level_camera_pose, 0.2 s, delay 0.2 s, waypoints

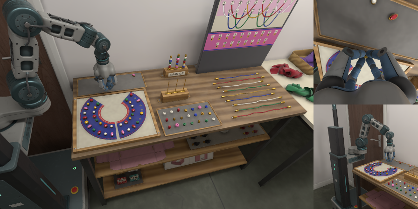R -218 725 769, -1 100 0, 97 1 -25, 10, tips 0 -14 157, 14 0 158, 0 14 158, -14 0 158. Base. Camera 787, 5 74 67, 100 -7 0
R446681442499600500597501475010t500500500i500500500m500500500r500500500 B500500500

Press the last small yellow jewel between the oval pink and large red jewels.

R468681436500600499599500487000t500502499i497500499m500497499r503500499
